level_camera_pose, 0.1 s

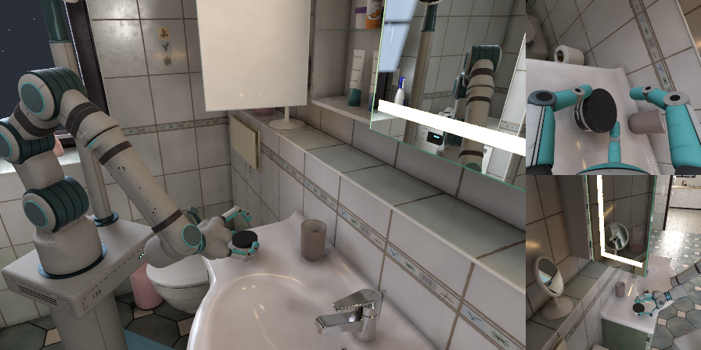R -66 577 853, 62 33 71, 76 -47 -45, 79, tips 0 -52 178, 37 22 176, -43 29 178. Camera 1500, -1 41 91, 100 2 0
R484644463562533571576453455079t500500500i500500500m500500500

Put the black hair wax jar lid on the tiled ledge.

R484644463562533571576453455062t500509498i497499499m508490498
